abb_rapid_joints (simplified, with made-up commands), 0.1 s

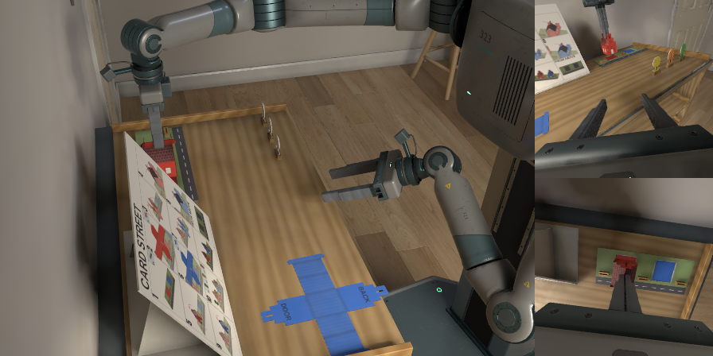R joints 81 40 -76 64 81 -95 -146, 742 -385 133, -1 1 -100, -18 -98 -1, 1. L joints 20 11 -82 131 -25 -77 -133, 392 -165 52, 70 -58 -42, -64 -77 0, 80. Torso joints 741. Base. Camera 956 751 908, -31 -72 -62, -92 40 0
T_ROB_R: MoveAbsJ [81.3,39.5,-75.6,63.9,80.6,-95.0,-146.3], v10, fine, tool0;
T_ROB_R: g_MoveTo 1.1;
T_ROB_L: MoveAbsJ [20.4,11.4,-82.3,131.2,-25.0,-76.5,-133.1], v10, fine, tool0;
T_ROB_L: g_MoveTo 80.0;
Set_torso [741.2];
Set_base [0.0,0.0,0.0];

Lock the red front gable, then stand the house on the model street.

T_ROB_R: MoveAbsJ [81.4,39.1,-75.7,63.0,80.0,-94.5,-147.3], v50, fine, tool0;
T_ROB_R: g_MoveTo 0.0;
Set_base [0.0,-0.1,0.0];
